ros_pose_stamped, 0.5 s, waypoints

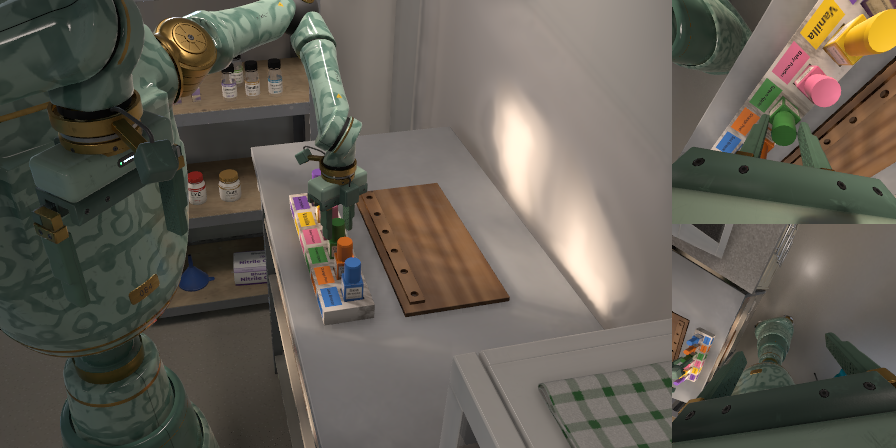R 408 -202 500, 0 0 -100, 0 -100 0, 110. L 252 398 96, 0 -1 -100, 32 95 -1, 40. Base. Camera 822 -502 879, -44 68 -59, 84 54 0
right_pose: {position: {x: 0.4081, y: -0.2021, z: 0.4998}, orientation: {x: 1.000, y: 0.000, z: -0.001, w: 0.000}}
right_gripper: {position: 0.1100}
left_pose: {position: {x: 0.2517, y: 0.3978, z: 0.0960}, orientation: {x: 0.162, y: 0.987, z: -0.005, w: 0.001}}
left_gripper: {position: 0.0404}
base: {forward: 0.0000, left: 0.0000, turn_left: 0.000}

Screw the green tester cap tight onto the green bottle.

right_pose: {position: {x: 0.4082, y: -0.2021, z: 0.4997}, orientation: {x: 1.000, y: 0.000, z: -0.001, w: 0.000}}
left_pose: {position: {x: 0.2751, y: 0.4210, z: 0.1677}, orientation: {x: 0.162, y: 0.987, z: -0.005, w: 0.001}}
left_gripper: {position: 0.0704}
